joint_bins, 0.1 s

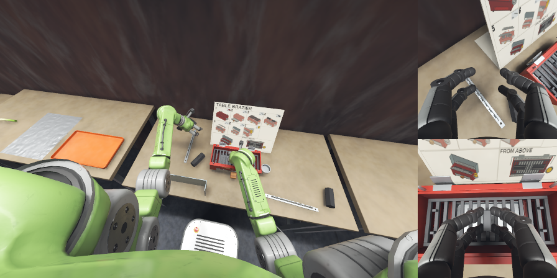R joints -22 -27 50 79 15 -87 137, 516 -73 87, 50 1 -86, 1 -100 -1, 7, tips 18 -12 146, 18 11 146, -18 12 146, -18 -12 146. L joints 12 -5 62 46 57 -96 68, 633 193 160, 44 -38 -82, -65 -76 1, 43, tips 19 30 146, 18 -29 147, -18 -29 147, -18 29 147. Torso joints 802. Base. Camera 106 14 818, 57 11 -81, 18 -98 0

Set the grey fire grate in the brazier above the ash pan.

128 129 126 126 126 132 127 0 128 128 128 128 128 128 128 128 128 128 128 128 128 128 128 128 128 128 128 86 128 128 128 128 128 128 128 128 128 128 128 128 128 128 128 128
